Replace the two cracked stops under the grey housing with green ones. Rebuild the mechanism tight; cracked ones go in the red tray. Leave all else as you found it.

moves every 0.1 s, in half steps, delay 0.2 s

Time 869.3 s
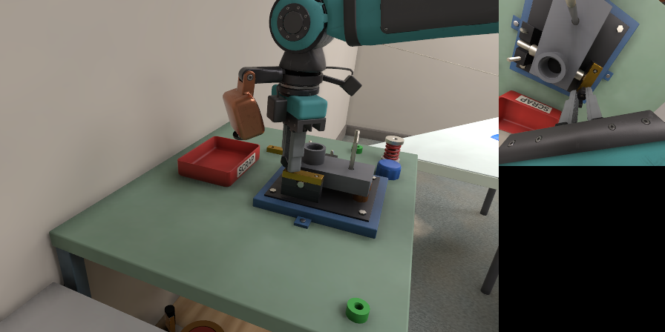C526 R521566389500600500551500414015

R501496499500356500500
R502496499500356500500
R501496497500356500500
R502496498500356500500
R502496498500356500500
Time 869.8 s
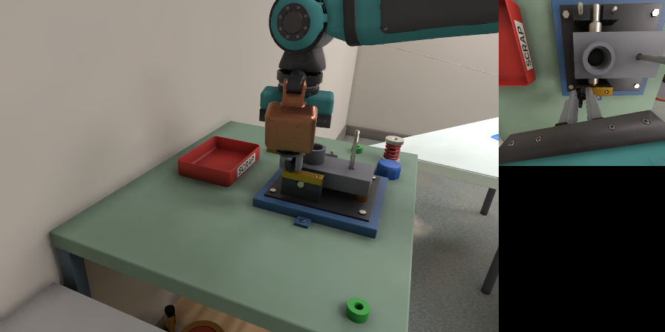C526 R521566389500600500600500501015

R502496498500364500500
R501496498500404500500
R501496498500448500500
hold
hold
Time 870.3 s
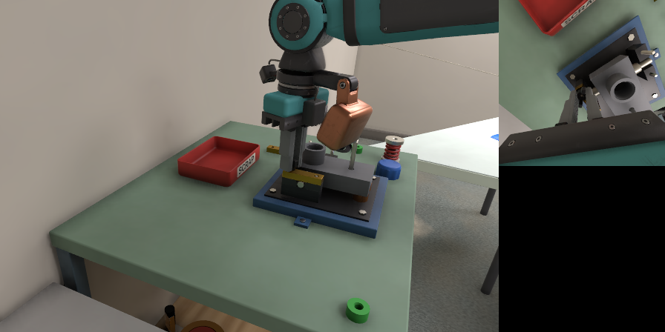C526 R521566389500600500567500574015

hold
R502496499500502500529
hold
hold
R503498500500500500500
